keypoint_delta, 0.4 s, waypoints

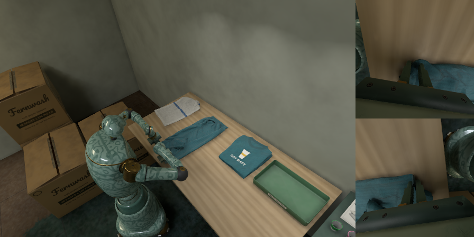R -275 1413 1051, 19 97 12, -83 22 -51, 8. L -377 1412 1243, 17 98 11, 84 -20 51, 19. Base. Camera 1428, -10 67 74, 99 14 0

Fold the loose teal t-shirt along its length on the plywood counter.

R502502500490503496504499504 L502504501496501497509499505 B500500500
